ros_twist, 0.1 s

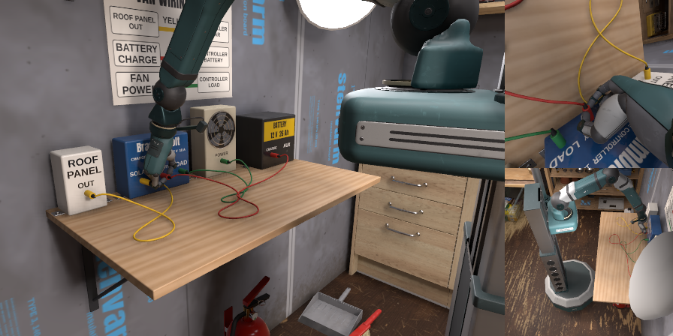R 646 -72 41, 30 -62 -73, 12 78 -61, 3, tips 19 33 107, 19 57 109, 6 44 63. Base. Camera 32 614 322, 44 -85 -27, -89 -46 1

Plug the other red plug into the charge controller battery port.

twist: {linear: {x: -0.030, y: 0.008, z: 0.000}, angular: {x: 0.00, y: 0.00, z: 0.00}}
gripper: {position: 0.000}
thumb: {thumb_x: 0.000, thumb_y: 0.000, thumb_z: 0.000}
index: {index_x: 0.000, index_y: 0.000, index_z: 0.000}
middle: {middle_x: 0.000, middle_y: 0.000, middle_z: 0.000}
cmd_vel: {linear: {x: 0.000, y: 0.000}, angular: {z: 0.00}}
